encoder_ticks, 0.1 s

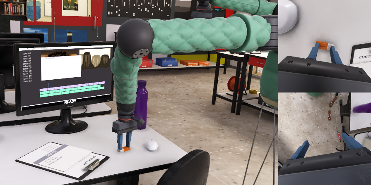R joints 99 24 -84 103 100 -97 80, 701 58 1246, 0 0 -100, 0 100 0, 110. L joints 81 94 -122 115 70 -53 44, 430 635 763, 0 0 -100, -27 96 0, 37. Torso joints 756. Camera -815 1244 1377, 85 -46 -25, -46 -89 5
3174,2320,1090,3222,3185,943,2961,110,2968,3116,657,3360,2839,1448,2546,37,756

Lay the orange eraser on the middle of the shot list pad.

3174,2319,1090,3219,3185,942,2960,110,2962,3090,660,3365,2831,1447,2566,38,756
